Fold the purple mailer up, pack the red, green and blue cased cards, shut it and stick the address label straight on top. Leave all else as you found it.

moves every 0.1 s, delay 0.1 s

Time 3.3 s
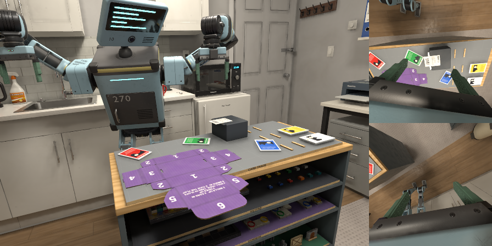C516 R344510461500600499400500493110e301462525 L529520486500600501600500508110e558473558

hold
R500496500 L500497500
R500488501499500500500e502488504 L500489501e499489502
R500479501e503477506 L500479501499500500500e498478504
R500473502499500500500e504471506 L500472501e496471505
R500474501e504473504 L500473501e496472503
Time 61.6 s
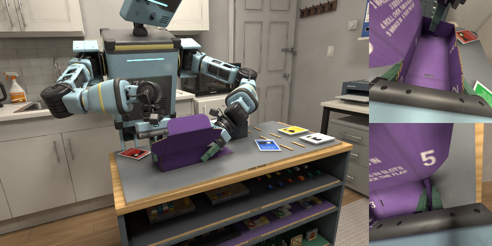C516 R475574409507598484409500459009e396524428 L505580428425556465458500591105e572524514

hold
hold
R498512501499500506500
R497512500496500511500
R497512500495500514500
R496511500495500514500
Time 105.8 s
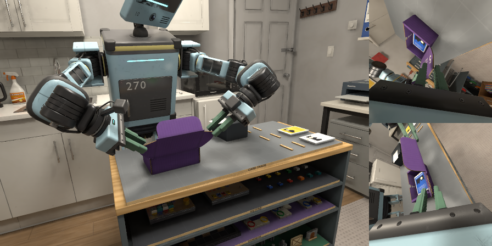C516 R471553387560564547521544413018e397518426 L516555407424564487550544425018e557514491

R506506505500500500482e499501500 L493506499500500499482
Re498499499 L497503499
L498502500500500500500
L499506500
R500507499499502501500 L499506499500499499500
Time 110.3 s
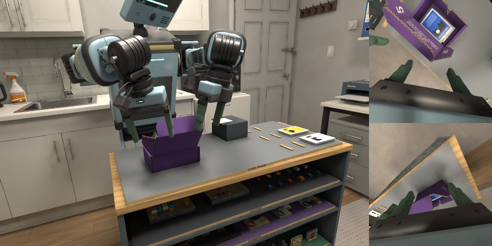C516 R477547385513597521401512507085e418497428 L514549402476597504560512579085e532492475

R502516516500501499463 L488515509500498500470
R500508515505516499500e480508495 L490508509502487504500
R496499514508533499487e468506493 L493500511503474508487
R495495514509537497500 L493497512502469510500
R498497515508530494500 L490497511499473509500
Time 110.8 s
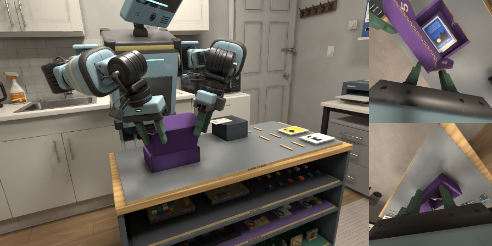C516 R477551394525595521411514543043e399505424 L509553408467594498532513594044e549494483

R499499517501514491500 L488499512493487506500
R499501519494498488500 L487501515487502503500
R497504521491489488500 L487503517486511502500e523501521
R496506521492486488500 L488506517486514501500e519504518
R496509518490487488500 L490509515484513499500e519505519
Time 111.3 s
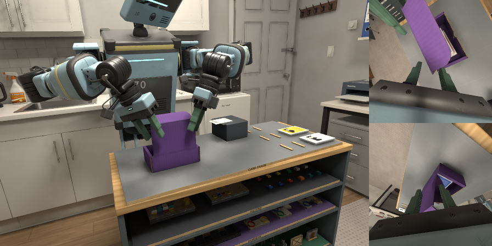C516 R475552404543589515415534541043e381511425 L503554416460589480531534589044e562494494

R495512516486490487500 L492511515481511498500
R495512513483491486500 L493511513479510497500
R496512512483490486500e469511509 L494513512479510496500
R497515510483488488500e474510509 L494515510480511495500
R497515508484488490500 L496515508482511495497
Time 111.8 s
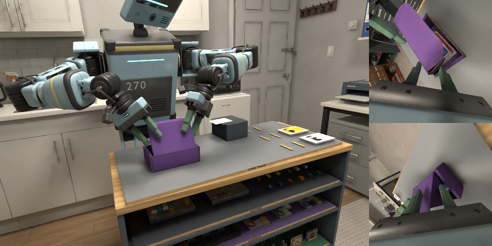C516 R473558412561580499421560510043e365518429 L499560424458580456549560563044e572499504

R498510505490492493500 L498511504489507497509
hold
R501501500500500500497 L500502500
R501501500500500500496
R500501500
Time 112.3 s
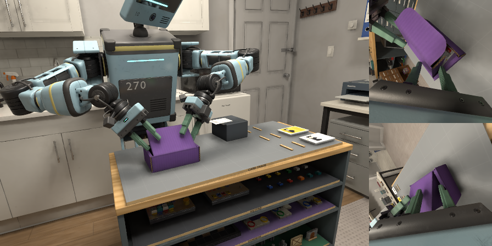C516 R472561413565576496424565498040e361520431 L498563425457576451554565553043e573501506

R500501500500500500503
L500500499
L500500499500501500500
hold
L500500500500500500500
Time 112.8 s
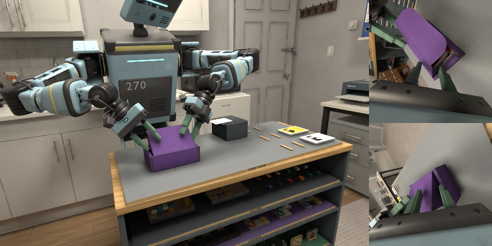C516 R472561413565576496424565498043e361520431 L498563425456576452555565553043e573501506

hold
hold
R500497500501500500507
R500494500500499500525
R501494504496496502500
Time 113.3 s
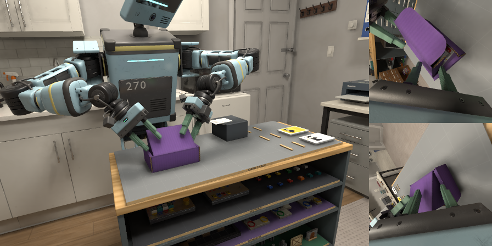C516 R472559413565576497424565498063e361520431 L498562425457576452554565553043e573501506

R501497509493492504500
R501501510493491504500
R500505508494492504500
R500507505
R500508502499498501500 L500500500500500500507
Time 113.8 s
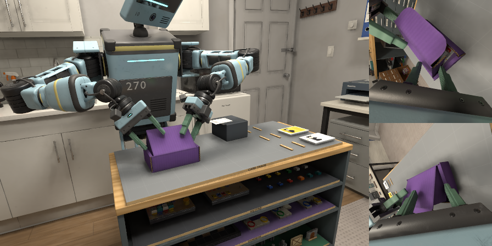C516 R473560417561579497421559482068e363519430 L498563425457576452555565553043e573501506

R500508501 L502495501
L505489505
L510477513499502499500e510484516
L511468520499505497460
L497473522496513492460
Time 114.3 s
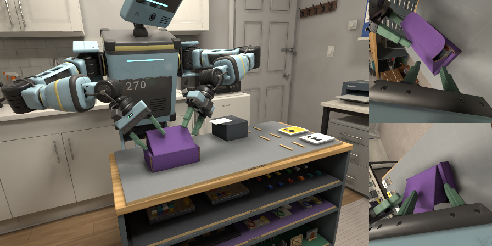C516 R473560417561579497422559481067e364518430 L502554430457576452558564550041e577495512

R500507501 L479486522494522487460
L469493519493526485500
L467497517493526485500e489487482
L463503511494524487500e484489475
L462508504495520490500e479495470
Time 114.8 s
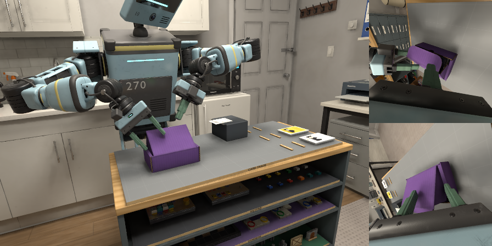C516 R473560417561580496422559481067e364519430 L489550440457581460584552514000e575490508

L467512495497512494500
L476515490
L487509492
L496503496
L500500499
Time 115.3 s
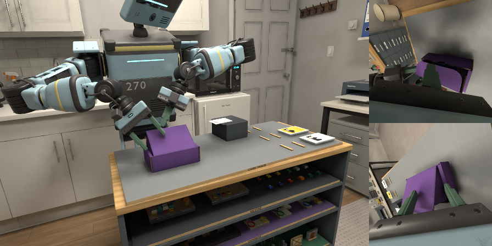C516 R473560417560580496422559481067e364519430 L476555438457582463589546500000e565491496

hold
L501501499
L503504497
L506508496
L505509495
L503507495
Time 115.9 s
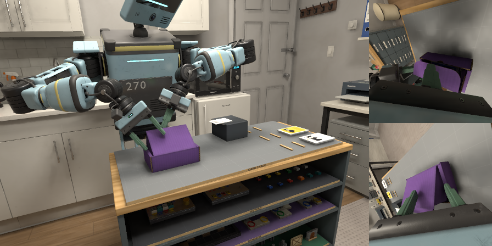C516 R473560417560580496422559481067e364519430 L477557437457582463589547500000e565492496

L503506494
L503506492
L504506490
R500507501501499501500 L504505491
R500508503500496506500 L502507494
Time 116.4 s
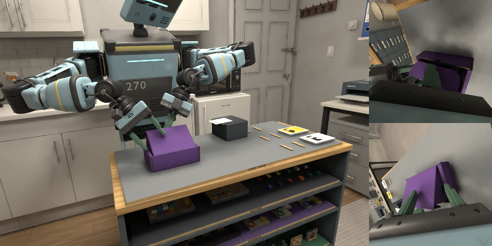C516 R473560417560580497421559480067e364519430 L479561433457582463588547500000e564495495

R501510504498492511500 L500510499
R501511505497490513500 L499511501e500503500
R501511504497491513500 L499511502
R500509503499495508500
hold
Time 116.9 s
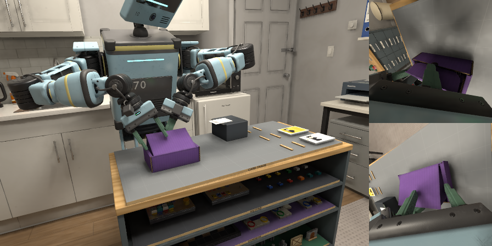C516 R474562418544590500415542467067e373515426 L479565434457582463588547500000e564497495

L500500499
hold
R499506501500500502500 L502498501
R498506501497499509500 L510489511
R496505501495497517500 L522479522500500499500
R498505502493496519500e531484494 L538482530504498495500e523478531
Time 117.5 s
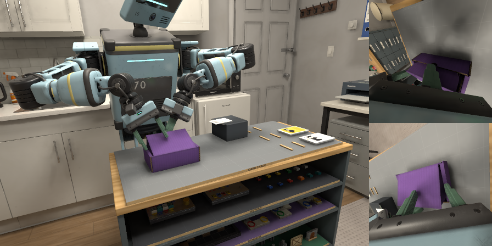C516 R473563419537593498413534465068e378513425 L481562437457582463589546500000e569494500

R500505502493495518500 L548492532509495489526e518475528
R500506502493496516500 L543499529516492480500
R500506501493497515500 L533502525519490475500
R500507501493498514500 L518502515513493482500
R500506500493499513500
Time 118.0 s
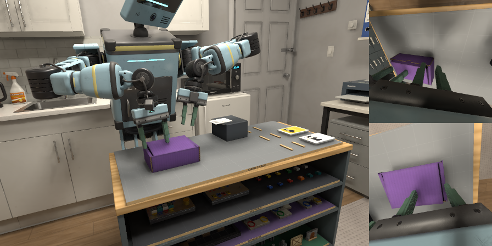C516 R473565419507599488410501457068e394507424 L502559451487597478597517517026e570482504

R500505500494500510500 L502501502
R499503500496500507500
R499503500498500504500
R499502500 L501501501502500498500
R499491499502498501500 L509502508509496487500
